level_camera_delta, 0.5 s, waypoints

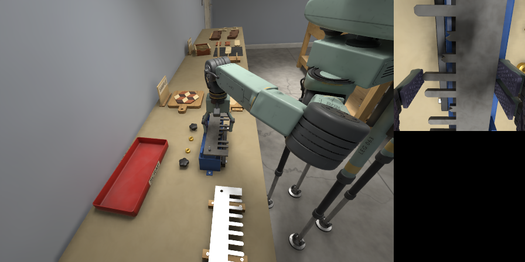R 50 466 561, 0 100 0, -99 0 16, 88. Base. Camera 565, -5 65 76, 100 8 0

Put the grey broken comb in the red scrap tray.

R491453497500500502490 B500500500
